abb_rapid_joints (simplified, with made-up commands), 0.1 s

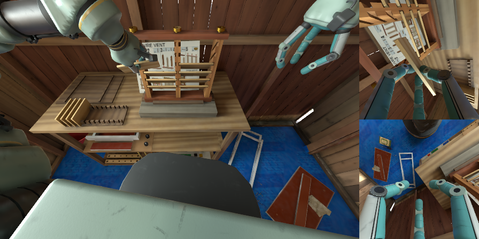R joints 131 40 -107 86 -106 129 143, 486 -259 385, 0 -1 -100, 82 58 -1, 49, tips 0 -33 147, 28 16 147, -28 16 147. L joints 118 50 -93 127 -143 111 -121, 514 244 329, 65 12 -75, -70 -29 -65, 12, tips 0 10 148, 13 -9 147, -13 -9 147. Torso joints 294. Base. Camera 99 13 561, 60 10 -80, 16 -99 0
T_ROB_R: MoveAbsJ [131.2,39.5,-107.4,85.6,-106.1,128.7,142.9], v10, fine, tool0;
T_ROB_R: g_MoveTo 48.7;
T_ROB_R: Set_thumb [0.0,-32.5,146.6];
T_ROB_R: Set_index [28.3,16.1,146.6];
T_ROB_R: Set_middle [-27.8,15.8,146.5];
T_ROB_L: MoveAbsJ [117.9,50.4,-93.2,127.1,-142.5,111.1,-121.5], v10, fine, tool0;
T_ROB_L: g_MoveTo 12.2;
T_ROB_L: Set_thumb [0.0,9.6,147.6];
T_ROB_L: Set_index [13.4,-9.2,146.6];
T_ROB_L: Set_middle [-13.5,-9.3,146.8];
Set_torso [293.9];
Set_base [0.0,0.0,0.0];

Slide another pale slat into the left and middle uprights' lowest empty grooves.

T_ROB_R: MoveAbsJ [131.3,39.6,-107.4,85.6,-106.1,128.7,142.9], v10, fine, tool0;
T_ROB_R: g_MoveTo 48.6;
T_ROB_R: Set_thumb [0.0,-33.1,146.7];
T_ROB_R: Set_index [28.6,15.4,146.5];
T_ROB_R: Set_middle [-28.3,15.3,146.5];
T_ROB_L: MoveAbsJ [120.1,41.0,-95.1,124.4,-145.4,111.4,-123.0], v400, fine, tool0;
T_ROB_L: g_MoveTo 0.0;
T_ROB_L: Set_thumb [0.0,-2.7,141.2];
T_ROB_L: Set_index [10.6,-0.5,143.9];
T_ROB_L: Set_middle [-10.6,-0.6,144.0];
Set_base [-0.2,0.0,0.0];
